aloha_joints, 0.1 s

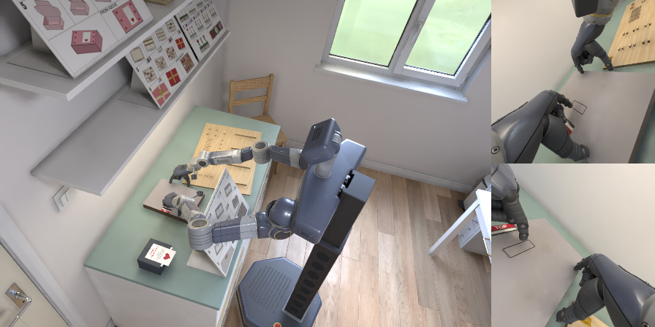R joints -11 74 -91 15 87 -33 -1, 722 43 41, 7 4 -100, 89 45 8, 58, tips 15 -3 125, 15 98 126, 6 44 74, -10 40 66, -22 39 59. L joints 39 85 -119 73 62 -21 41, 633 192 54, 13 -4 -99, -94 32 -14, 56, tips 15 1 124, 15 -96 126, 6 -43 74, -10 -40 66, -21 -39 59. Torso joints 581. Base. Camera -104 936 1422, 31 -64 -70, -85 -52 9
[0.685, 1.491, -2.071, 1.274, 1.087, -0.360, 0.717, 0.58, 0.015, 0.001, 0.124, 0.015, -0.096, 0.126, 0.006, -0.043, 0.074, -0.010, -0.040, 0.066, -0.021, -0.039, 0.059, -0.188, 1.285, -1.581, 0.262, 1.519, -0.568, -0.012, 0.61, 0.015, -0.003, 0.125, 0.015, 0.098, 0.126, 0.006, 0.044, 0.074, -0.010, 0.040, 0.066, -0.022, 0.039, 0.059, 0.581, 0.000, 0.000, 0.000]

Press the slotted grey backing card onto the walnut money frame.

[0.685, 1.473, -2.071, 1.262, 1.066, -0.353, 0.729, 0.63, 0.021, 0.006, 0.124, 0.015, -0.096, 0.126, 0.006, -0.044, 0.074, -0.010, -0.041, 0.066, -0.021, -0.040, 0.059, -0.263, 1.274, -1.536, 0.126, 1.573, -0.618, -0.116, 0.65, 0.015, -0.003, 0.125, 0.017, 0.105, 0.123, 0.006, 0.044, 0.075, -0.010, 0.040, 0.066, -0.022, 0.039, 0.059, 0.580, 0.000, 0.000, 0.000]
